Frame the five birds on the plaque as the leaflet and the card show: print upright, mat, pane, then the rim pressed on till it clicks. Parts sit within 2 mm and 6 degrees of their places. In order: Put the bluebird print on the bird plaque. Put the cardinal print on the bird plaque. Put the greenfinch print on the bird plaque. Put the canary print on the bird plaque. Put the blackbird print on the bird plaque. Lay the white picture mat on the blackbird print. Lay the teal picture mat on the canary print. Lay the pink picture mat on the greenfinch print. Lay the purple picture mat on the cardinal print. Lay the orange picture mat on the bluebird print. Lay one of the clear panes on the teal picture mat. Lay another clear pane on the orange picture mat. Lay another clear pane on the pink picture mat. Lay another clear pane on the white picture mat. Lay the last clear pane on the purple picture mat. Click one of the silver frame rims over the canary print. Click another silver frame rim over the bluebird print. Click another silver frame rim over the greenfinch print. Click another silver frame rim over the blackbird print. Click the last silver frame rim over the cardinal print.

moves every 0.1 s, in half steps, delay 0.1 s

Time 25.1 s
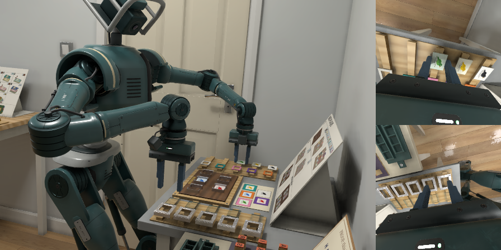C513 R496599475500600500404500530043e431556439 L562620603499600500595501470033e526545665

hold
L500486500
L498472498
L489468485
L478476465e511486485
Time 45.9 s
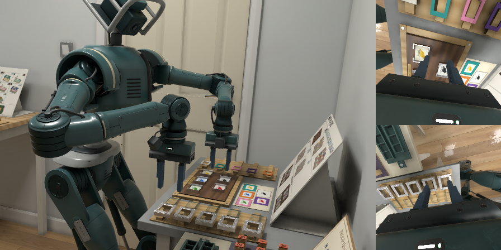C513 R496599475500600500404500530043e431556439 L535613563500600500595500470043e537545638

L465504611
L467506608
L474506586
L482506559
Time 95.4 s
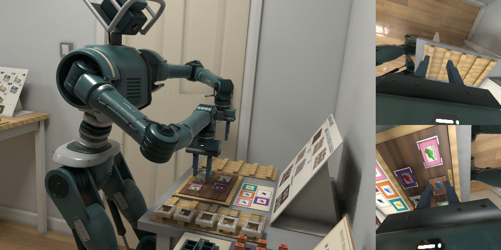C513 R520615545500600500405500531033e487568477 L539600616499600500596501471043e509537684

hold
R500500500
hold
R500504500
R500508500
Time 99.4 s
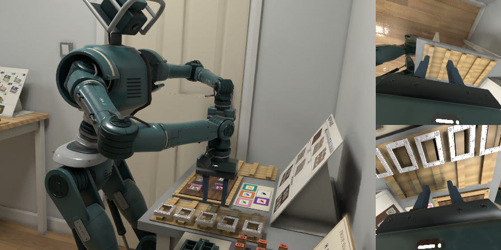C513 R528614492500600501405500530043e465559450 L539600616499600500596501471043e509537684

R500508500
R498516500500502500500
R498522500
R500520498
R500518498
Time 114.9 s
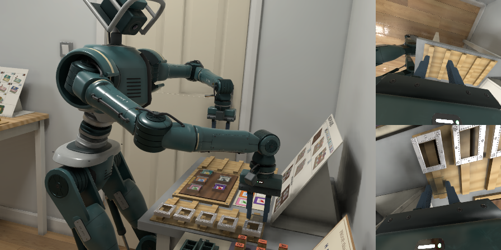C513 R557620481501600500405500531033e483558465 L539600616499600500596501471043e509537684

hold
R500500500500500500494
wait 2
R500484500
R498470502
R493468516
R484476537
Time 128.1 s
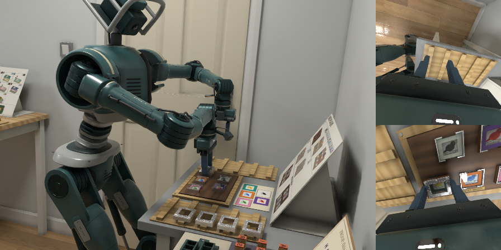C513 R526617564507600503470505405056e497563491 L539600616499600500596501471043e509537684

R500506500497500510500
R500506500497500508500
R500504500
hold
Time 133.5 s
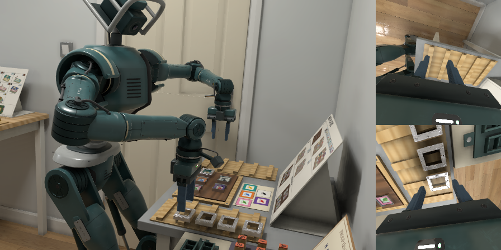C513 R508612479500600501470501405066e443549439 L540600616499600500596501471043e509537684

R500526502
R500522502
R500516500
R500510498
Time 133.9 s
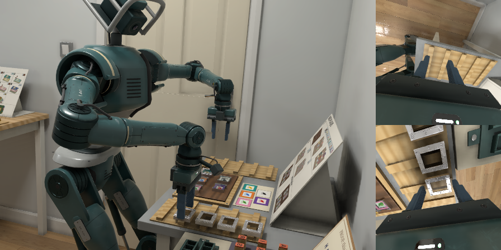C513 R508617479500600501469501405066e444551440 L540600616499600500596501471043e509537684

R500506500
hold
hold
R500500500500500500481
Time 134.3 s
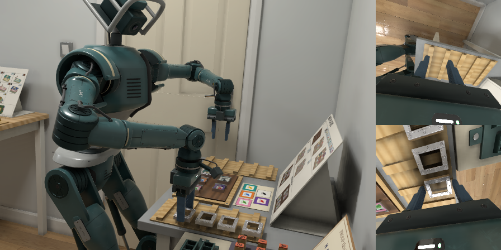C513 R508619479500600501469501405066e444552440 L540600616499600500596501471043e509537684

hold
hold
hold
hold
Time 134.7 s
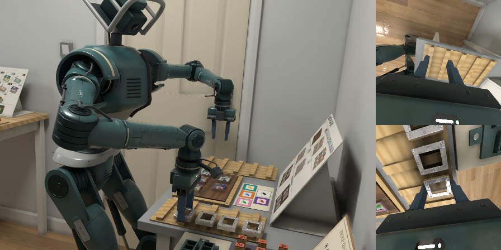C513 R508619479500600501469501405057e444552440 L540600616499600500596501471043e509537684

hold
R500482500
R502464502
R505462518
R509470542
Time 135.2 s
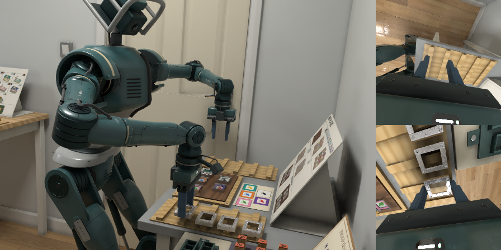C513 R508615479500600501469501405056e444551439 L540600616499600500596501471043e509537684

R515480571
R518488593
R521494603
R521498605
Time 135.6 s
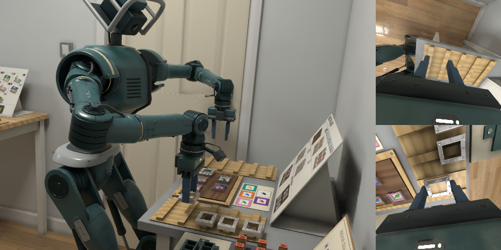C513 R510611493500600501469500405056e454552443 L540600616499600500596501471043e509537684

R521500605
R521500605
R521500605500498500500
R521500607
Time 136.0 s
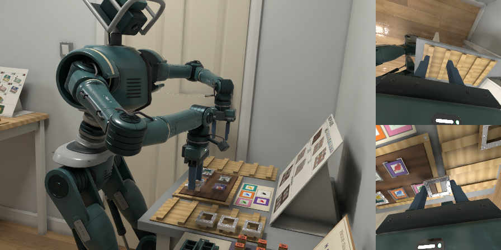C513 R515610515500600500469500405056e471557454 L540600616499600500596501471043e509537684

R521500605
R521500601
R515500581
R512500555
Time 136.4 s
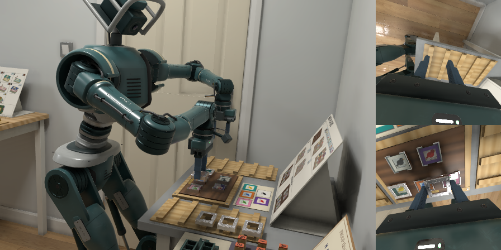C513 R519610538499600500469500405056e486560470 L540600616499600500596501471043e509537684

R506498528
hold
R500500500
hold
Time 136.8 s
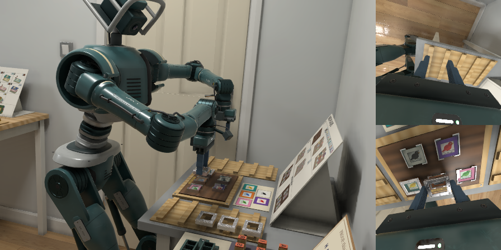C513 R521610546500600500469500405056e491561476 L540600616499600500596501471043e509537684

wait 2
R500502500500500498500
R500506500502500494500
R498510500502500494500
R498510498502500494500
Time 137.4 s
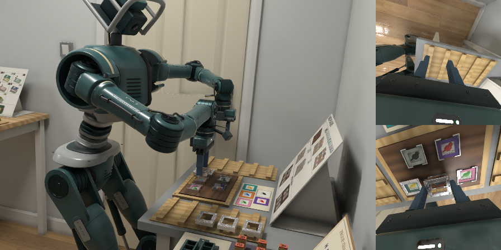C513 R521611546502600501470501405056e490561476 L540600616499600500596501471043e509537684

R498512500504500494500
R498512500504500494500
R498510500502500494500
R500510500502500496500
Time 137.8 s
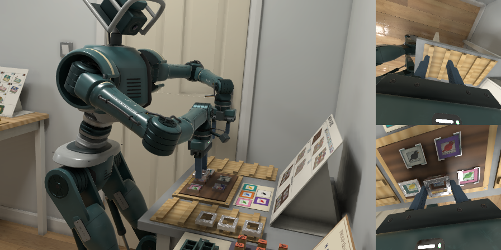C513 R520614545506600503470505405056e488563474 L540600616499600500596501471043e509537684

R500510500
R500510500
R500506500500500498500
R502504500
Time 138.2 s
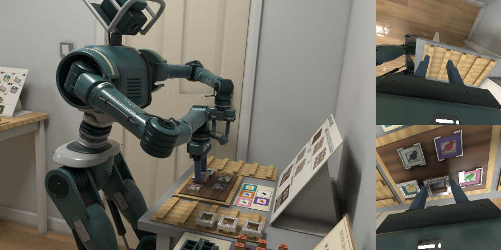C513 R520616545508600503470506405056e487564473 L540600616499600500596501471043e509537684

R502502502
R504502504
R504502504498500504500
R504504502497500508500
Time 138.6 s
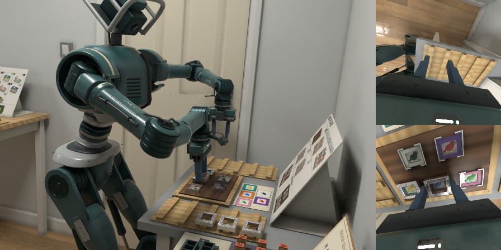C513 R521616546509600503470506405056e487564474 L540600616499600500596501471043e509537684

R502504500497500510500
R500506500497500510500
R500506500
hold
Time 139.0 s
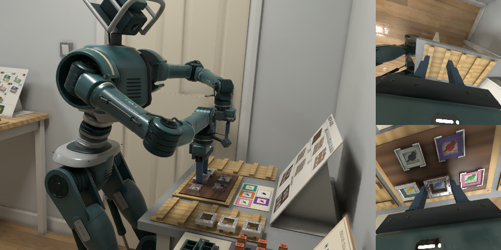C513 R521617546502600501469501405056e489564476 L540600616499600500596501471043e509537684

hold
R500504500
R500510500
R500514500
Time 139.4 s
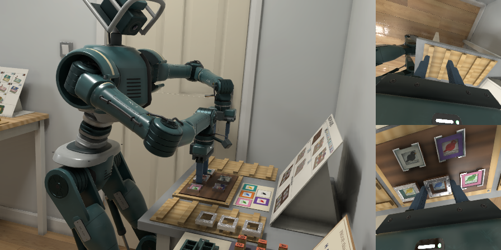C513 R521618546501600501469501405056e489564477 L540600616499600500596501471043e509537684

R500518500
R500522500
R500526500500500502500
hold
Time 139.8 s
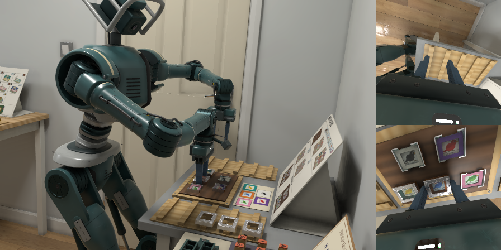C513 R521619546501600500469501405057e489564477 L539600616500600500596501471043e509537684

R500524500
hold
hold
R500514500
R500508500
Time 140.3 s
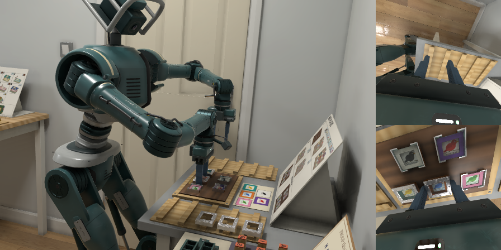C513 R521619546501600500469501405056e489565477 L539600616499600500596501471043e509537684

R500502500
R500498500
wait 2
R500498500500500500510
hold
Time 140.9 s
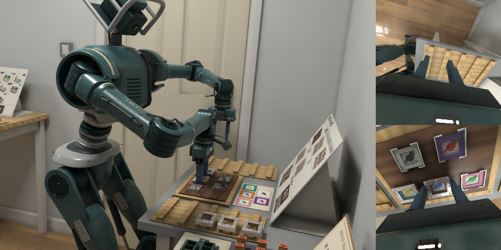C513 R521619546501600500469501405056e489565477 L540600616499600500596501471043e509537684

hold
hold
hold
hold
R500484500
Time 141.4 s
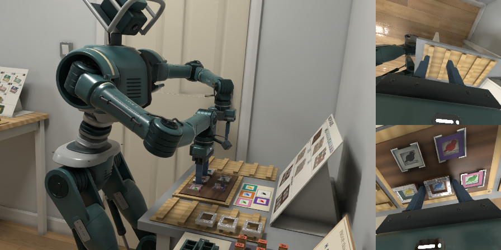C513 R521619546501600500469501405066e489564477 L540600616499600500596501471043e509537684

R500466496
R501464480
R501472456
R501482424
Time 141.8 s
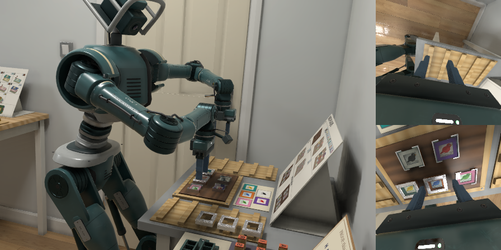C513 R521613543501600500469501405066e489562475 L540600616499600500596501471043e509537684

R501488400
R503494388
R503498388
R501500390
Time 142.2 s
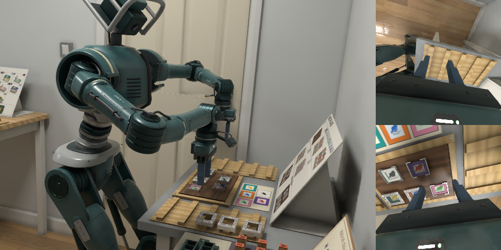C513 R521611521501600501469501405066e480558461 L540600616499600500596501471043e509537684

R501500388
R503500386
R503502388
R503502388
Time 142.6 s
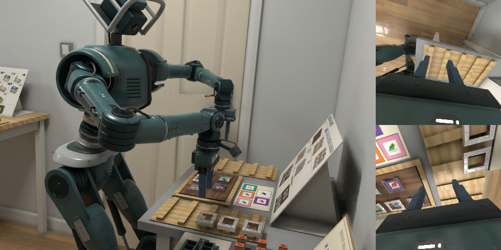C513 R522611497501600501469501405066e466554449 L540600616499600500596501471043e509537684

R501504392
R500502412
R500502440
R500502470
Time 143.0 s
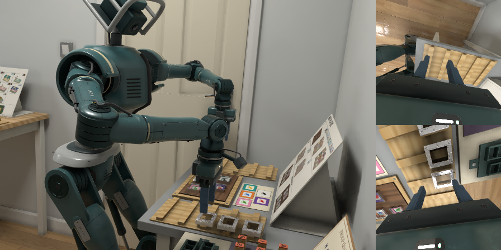C513 R522611477501600501469501405066e455551443 L540600616499600500596501471043e509537684

hold
hold
hold
R502510502500500502500
R502520500
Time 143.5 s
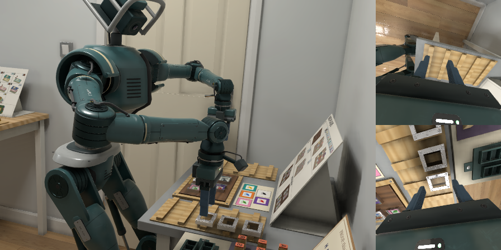C513 R522611474501600500469501405066e453550442 L540600616499600500596501471043e509537684

R500526500
R498524500500502500500
R500520500
R500516500
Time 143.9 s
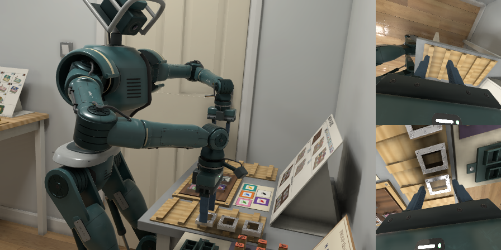C513 R522617474500600501469501405066e454552443 L540600616499600500596501471043e509537684

R500510500
R500506502
hold
hold
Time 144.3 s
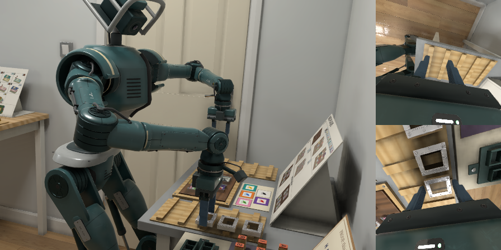C513 R522618475500600501469500405066e454553443 L540600616499600500596501471043e509537684

R500500500500500500481
hold
hold
hold
hold
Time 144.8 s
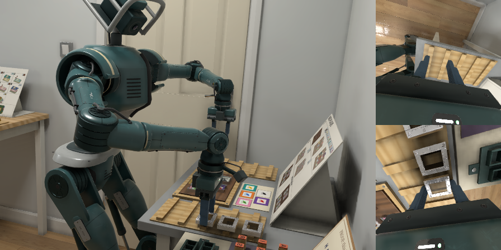C513 R522619475500600500469500405057e454553443 L540600616499600500596501471043e509537684

hold
R500482500
R500464502
R499462518
R494470538
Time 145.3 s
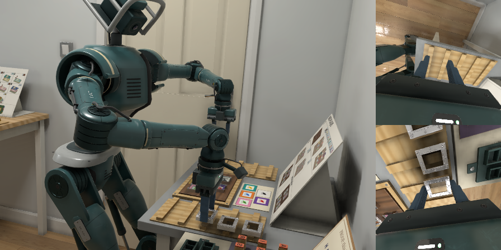C513 R522615475500600501469501405056e454552443 L540600616499600500596501471043e509537684

R490480567
R488486589
R486494599
R486498599
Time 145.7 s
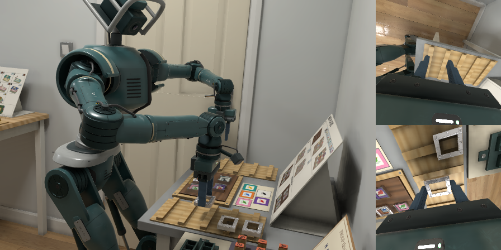C513 R520610488500600500469500405056e458552445 L540600616499600500596501471043e509537684

R486500599500498500500
R486500599
R487500601
R486500595
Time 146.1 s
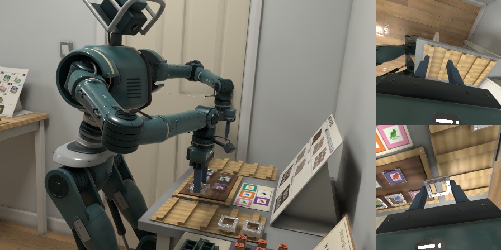C513 R518610509500600500469500405056e469556451 L540600616499600500596501471043e509537684

R489500577
R493500553
R496500528
hold
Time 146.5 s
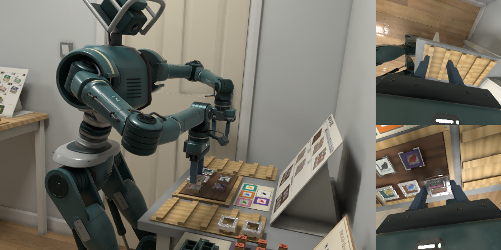C513 R515610526500600500469500405056e478559460 L540600616499600500596501471043e509537684

hold
hold
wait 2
R500504500502500498500
R500510500502500494500
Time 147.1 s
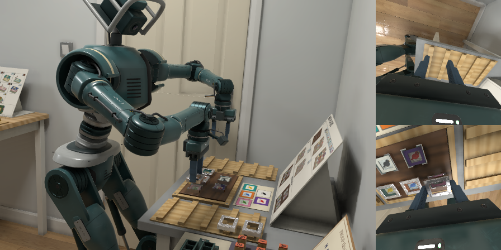C513 R515610527500600500469500405056e479559460 L540600616499600500596501471043e509537684

R498512500502500494500
R498510500502500494500
R500510500502500494500
R500510500502498494500
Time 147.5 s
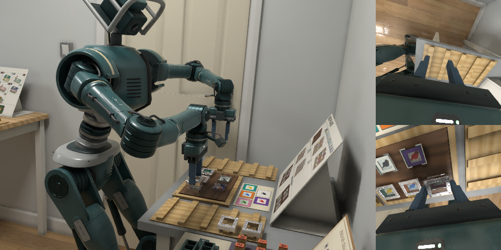C513 R515612527504600502469503405056e477560459 L540600616499600500596501471043e509537684

R500510500504498494500
R500510500
R498510500
R500508500
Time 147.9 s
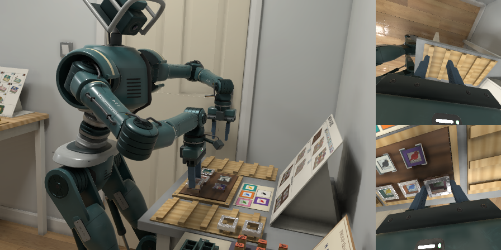C513 R515615527508600503470506405056e475561458 L540600616499600500596501471043e509537684

R502506500
R502504500
R504502502
R504502504
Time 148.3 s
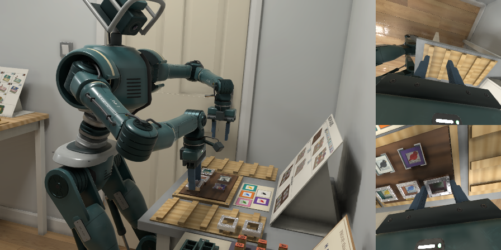C513 R515616527508600503470506405056e475562458 L540600616499600500596501471043e509537684

R504502504498502504500
R502504502497500508500
R502506502497500510500
R502506502497500508500
